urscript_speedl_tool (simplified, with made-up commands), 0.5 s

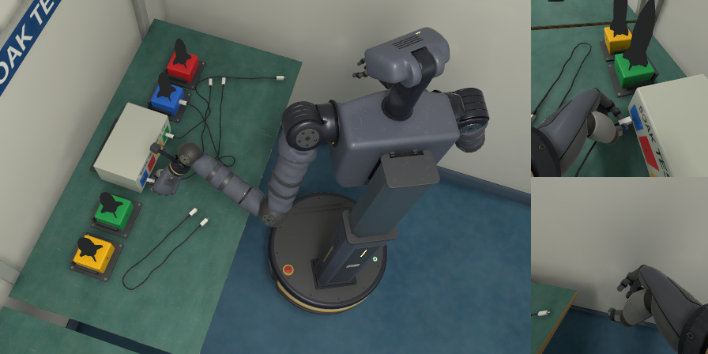R 411 1492 1082, -60 76 24, 37 1 93, 23, tips 15 21 125, 15 73 125, 6 44 74, -10 40 66, -21 40 59. L -292 1585 672, -48 79 39, 29 -28 92, 1, tips 16 -35 124, 16 -57 125, 7 -45 63, -10 -43 56, -22 -42 51. Base. Camera 1635, 5 91 40, 100 -5 0

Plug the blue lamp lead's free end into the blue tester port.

right: speedl(in_tool([0.000, 0.000, 0.000, 0.00, 0.00, 0.00]), a=5)
right: rq_move(194)
right: set_thumb([0.000, 0.000, 0.000])
right: set_index([0.000, 0.000, 0.000])
right: set_middle([0.000, 0.000, 0.000])
right: set_ring([0.000, 0.000, 0.000])
right: set_little([0.000, 0.000, 0.000])
left: speedl(in_tool([0.012, -0.003, 0.010, -0.39, 0.00, -0.28]), a=5)
left: rq_move(254)
left: set_thumb([0.003, -0.013, -0.005])
left: set_index([0.004, 0.013, -0.007])
left: set_middle([0.000, 0.000, 0.000])
left: set_ring([0.000, 0.000, 0.000])
left: set_little([0.000, 0.000, 0.000])
set_base([0.000, 0.000, 0.000])
